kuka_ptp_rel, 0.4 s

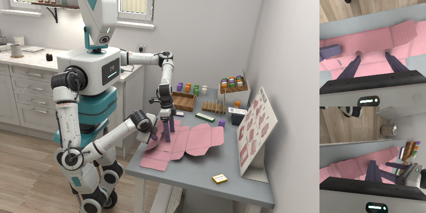R joints 19 29 -22 120 -113 87 -124, 400 -59 902, 12 67 -73, 13 72 68, 0. L joints 93 18 -107 100 -101 72 -97, 464 37 877, 20 -1 -98, 3 100 0, 96. Torso joints 374. Base. Camera 623 -1055 1554, -19 89 -42, 97 24 7

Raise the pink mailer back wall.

R: GRIP(0.3)
L: PTP_REL {A1 0.04, A2 0.01, A3 0.02, A4 0.08, A5 0.00, A6 0.04, A7 0.06}
L: GRIP(96.0)
